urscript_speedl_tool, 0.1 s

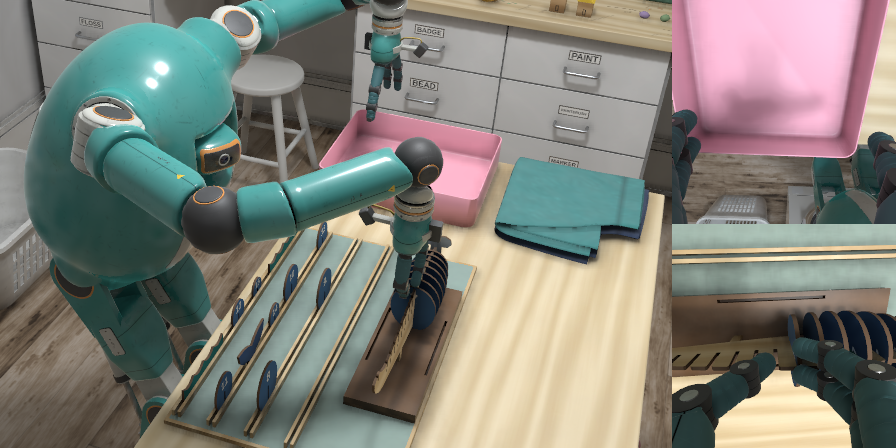R 148 925 1187, 2 100 8, 31 -8 95, 12, tips 0 -15 145, 12 15 147, -12 14 146. L 128 873 1728, 1 100 0, -34 0 -94, 126, tips 0 75 145, 12 -74 147, -12 -74 147. Base. Camera 1062, 2 57 82, 100 -4 0

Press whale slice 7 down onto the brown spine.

speedl(in_tool([0.048, -0.031, -0.054, -0.02, -0.02, 0.30]), a=5) # right
rq_move(228) # right
set_thumb([0.000, 0.000, 0.000]) # right
set_index([0.000, 0.000, 0.000]) # right
set_middle([0.000, 0.000, 0.000]) # right
speedl(in_tool([0.000, 0.000, 0.000, 0.00, 0.00, 0.00]), a=5) # left
rq_move(0) # left
set_thumb([0.000, 0.000, 0.000]) # left
set_index([0.000, 0.000, 0.000]) # left
set_middle([0.000, 0.000, 0.000]) # left
set_base([0.000, 0.000, 0.00])
